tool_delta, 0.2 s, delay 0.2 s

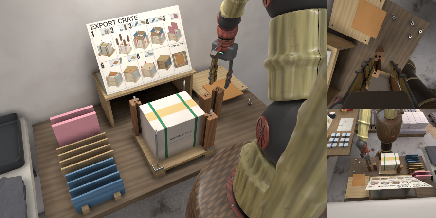R 226 677 926, 0 100 -1, 79 -1 -61, 52. Base. Camera 917, -2 67 74, 100 3 0

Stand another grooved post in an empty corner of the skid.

R517494520501501511500 B500500500
